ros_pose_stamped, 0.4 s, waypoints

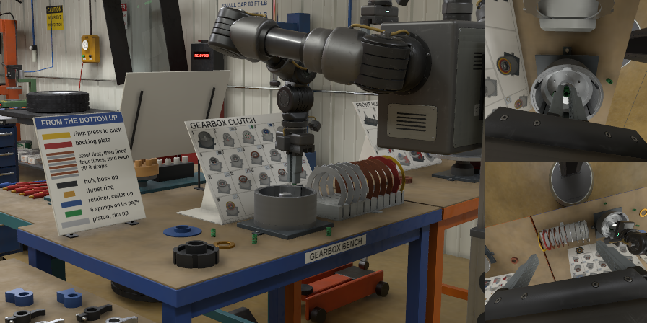R 356 -150 1272, 0 0 -100, 0 100 0, 110. L 442 92 945, 0 1 -100, -98 22 0, 11. Camera -720 1420 1268, 71 -69 -16, -70 -71 0
right_pose: {position: {x: 0.3559, y: -0.1498, z: 1.2720}, orientation: {x: 0.000, y: -1.000, z: 0.000, w: 0.000}}
right_gripper: {position: 0.1100}
left_pose: {position: {x: 0.4417, y: 0.0920, z: 0.9450}, orientation: {x: -0.626, y: 0.780, z: 0.002, w: 0.002}}
left_gripper: {position: 0.0114}

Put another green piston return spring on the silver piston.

right_pose: {position: {x: 0.3560, y: -0.1495, z: 1.2720}, orientation: {x: -0.001, y: -1.000, z: 0.000, w: 0.000}}
left_pose: {position: {x: 0.4394, y: 0.0886, z: 0.9375}, orientation: {x: -0.626, y: 0.780, z: 0.001, w: 0.000}}
left_gripper: {position: 0.0000}
